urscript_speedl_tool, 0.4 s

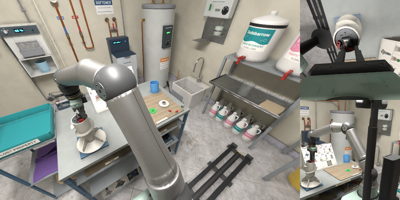R -367 482 453, 0 100 0, -51 0 86, 29. Base. Camera 736, 0 65 76, 100 0 0

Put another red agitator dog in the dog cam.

speedl(in_tool([0.000, 0.000, -0.019, 0.00, 0.00, 0.00]), a=5)
rq_move(164)
set_base([0.000, 0.000, 0.000])
